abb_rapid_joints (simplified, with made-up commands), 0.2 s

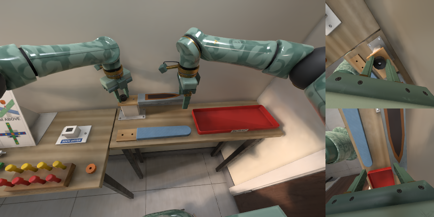R joints 103 33 -92 95 -123 109 -60, 527 -151 938, 0 0 -100, 100 -7 0, 76. L joints 108 16 -108 66 131 -94 115, 608 108 908, 1 0 -100, 63 -78 1, 32. Torso joints 259. Base. Camera 177 -12 1291, 66 -10 -75, -15 -99 0
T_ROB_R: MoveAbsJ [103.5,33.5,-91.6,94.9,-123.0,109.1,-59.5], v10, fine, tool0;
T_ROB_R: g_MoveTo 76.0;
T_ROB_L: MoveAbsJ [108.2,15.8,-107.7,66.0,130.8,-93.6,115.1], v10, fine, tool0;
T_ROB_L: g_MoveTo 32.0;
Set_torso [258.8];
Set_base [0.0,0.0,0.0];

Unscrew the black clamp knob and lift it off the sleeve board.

T_ROB_R: MoveAbsJ [103.4,33.4,-91.6,94.7,-122.9,109.0,-59.7], v10, fine, tool0;
T_ROB_L: MoveAbsJ [109.6,15.0,-110.7,65.0,133.0,-91.4,132.4], v60, fine, tool0;
T_ROB_L: g_MoveTo 22.3;
Set_base [-0.1,0.0,0.0];
